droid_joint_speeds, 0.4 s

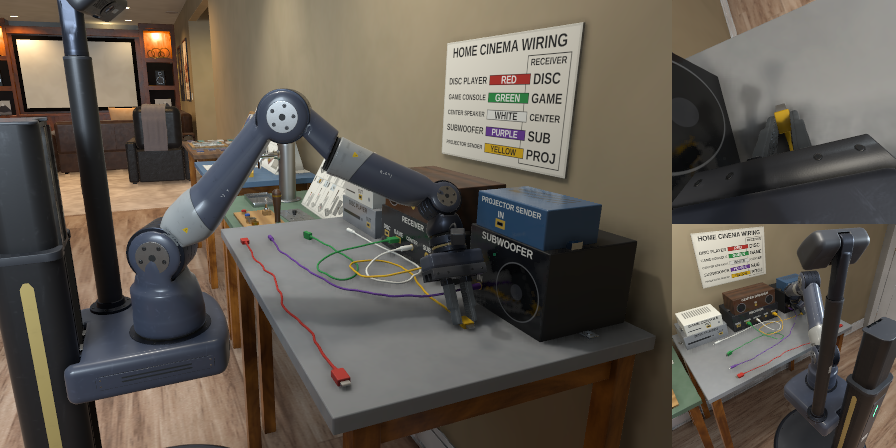R joints 23 49 65 -33 60 87, 557 -327 15, -4 -50 -87, -100 8 0, 20. Torso joints 378. Base. Camera 31 -1000 420, 36 89 -26, 93 -38 -1

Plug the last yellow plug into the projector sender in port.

[-0.01, -0.03, 0.01, 0.01, 0.02, -0.01, 1.00, 0.000, 0.000, 0.000, 0.000]
